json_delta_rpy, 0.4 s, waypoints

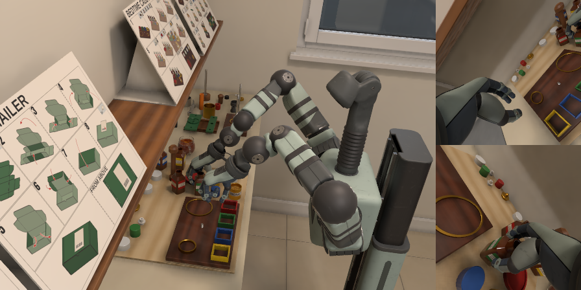R 510 -127 60, -1 1 -100, 98 18 -1, 37, tips 13 12 105, 20 63 105, 5 62 106, -8 34 55. L 419 184 232, -1 0 -100, -100 4 1, 22, tips 13 -22 104, 20 -57 105, 5 -56 106, -9 -34 55. Base. Camera 321 1165 977, 9 -86 -51, -99 -14 6

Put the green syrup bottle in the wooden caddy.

{"right": {"position": {"x": -0.6, "y": 3.4, "z": 9.6}, "rotation": {"roll": -0.4, "pitch": -0.2, "yaw": -0.5}, "grip": 0.25, "thumb": {"thumb_x": 0.9, "thumb_y": 23.0, "thumb_z": -5.2}, "index": {"index_x": -1.0, "index_y": -12.8, "index_z": -2.0}, "middle": {"middle_x": -0.9, "middle_y": -11.7, "middle_z": -4.3}, "ring": {"ring_x": 0.0, "ring_y": 0.0, "ring_z": -3.0}}, "left": {"thumb": {"thumb_x": 0.0, "thumb_y": -0.1, "thumb_z": 0.0}, "index": {"index_x": -0.1, "index_y": -0.8, "index_z": -0.2}, "middle": {"middle_x": 0.0, "middle_y": 0.1, "middle_z": 0.0}, "ring": {"ring_x": 0.0, "ring_y": 0.1, "ring_z": -0.8}}, "base": {"forward": 0.1, "left": -0.1, "turn_left": 0.0}}
